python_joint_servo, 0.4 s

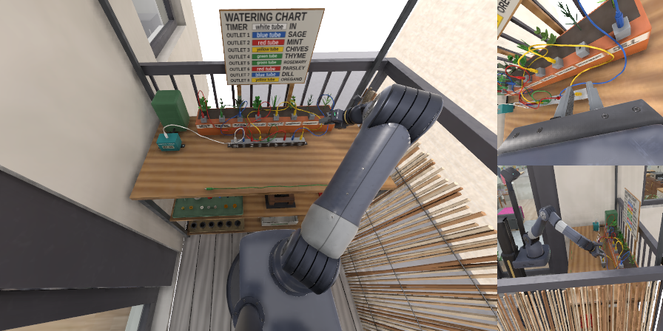R joints 36 51 64 52 56 -61, 645 -248 164, 62 36 -70, 10 -92 -39, 26. Torso joints 530. Base. Camera 14 149 697, 58 -3 -81, -4 -100 0
arm.servo_j([0.633, 0.886, 1.121, 0.906, 0.985, -1.057])
arm.gripper.move(0.026)
torso.move(0.530)
base.move(0.000, 0.000, 0.000)

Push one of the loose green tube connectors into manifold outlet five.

arm.servo_j([0.587, 0.729, 1.478, 0.990, 1.005, -0.886])
